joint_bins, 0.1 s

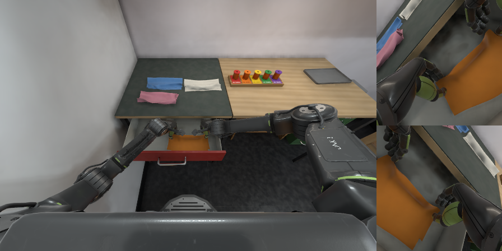R joints 73 27 -117 88 -151 44 -95, 509 -95 742, -4 -2 -100, 97 24 -4, 24, tips 15 27 124, 21 67 125, 4 67 125, -13 67 122, -27 69 109. L joints 26 20 -45 88 16 -64 29, 503 90 741, -6 1 -100, -97 25 6, 25, tips 15 -27 125, 21 -67 126, 4 -67 126, -13 -67 122, -27 -69 109. Torso joints 448. Base. Head 0 54. Camera 96 0 1406, 58 0 -81, 0 -100 0

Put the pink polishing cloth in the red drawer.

131 130 128 133 130 130 127 70 128 128 128 128 128 128 128 128 128 128 128 128 128 128 128 129 129 129 133 129 123 128 68 128 128 128 128 128 128 128 128 128 128 128 128 128 128 128 128 128 128 128 128 128
